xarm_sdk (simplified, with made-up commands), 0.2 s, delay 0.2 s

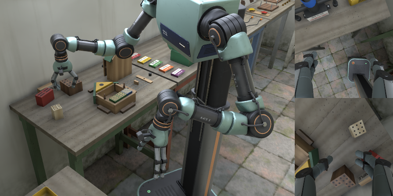R 518 -358 986, -1 0 -100, 96 -27 -1, 55, tips 0 -36 145, 12 36 147, -12 36 147. L 386 312 1031, 25 0 -97, 0 -100 0, 126, tips 0 75 145, 12 -74 147, -12 -74 147. Base. Camera 743 972 1801, -38 -74 -56, -90 44 3
right.set_servo_cartesian([517.6, -357.5, 986.3, -179.5, -0.1, 74.6])
right.set_gripper_position(371)
right.move_thumb(0.0, -36.2, 145.3)
right.move_index(11.5, 36.0, 146.6)
right.move_middle(-11.5, 35.9, 146.5)
left.set_servo_cartesian([385.8, 312.2, 1030.6, -180.0, -14.6, 0.0])
left.set_gripper_position(850)
left.move_thumb(0.0, 75.1, 145.4)
left.move_index(11.5, -74.1, 146.5)
left.move_middle(-11.5, -74.1, 146.5)
base.move(0.0, 0.0, 0.0)

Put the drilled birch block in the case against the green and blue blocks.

right.set_servo_cartesian([577.9, -308.3, 975.8, -179.6, 0.1, 97.4])
right.set_gripper_position(365)
right.move_thumb(0.0, -35.7, 145.2)
right.move_middle(-11.5, 35.5, 146.5)
left.set_servo_cartesian([385.8, 312.6, 1030.4, -180.0, -14.6, 0.0])
